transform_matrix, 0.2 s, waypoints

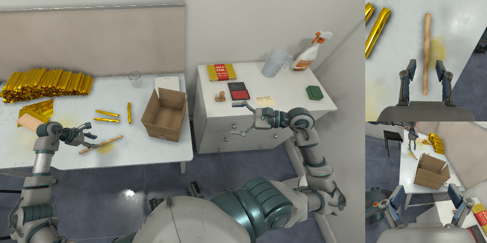R 328 -315 309, 55 75 -36, 83 -43 35, 96. L 571 303 58, 3 -36 -93, -100 -8 0, 47. Base. Camera 108 -25 828, 46 -18 -87, -36 -93 0
right matrix: -0.110 0.830 0.547 0.328 0.494 -0.432 0.754 -0.315 0.862 0.353 -0.363 0.309; gripper: 0.096
left matrix: 0.070 -0.997 0.026 0.571 -0.929 -0.075 -0.362 0.303 0.363 0.001 -0.932 0.058; gripper: 0.047
base: 0.000 0.000 0.000

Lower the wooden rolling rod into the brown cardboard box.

right matrix: -0.110 0.830 0.547 0.328 0.495 -0.432 0.754 -0.315 0.862 0.354 -0.364 0.309
left matrix: 0.073 -0.997 0.017 0.572 -0.955 -0.075 -0.287 0.288 0.288 0.005 -0.958 0.043
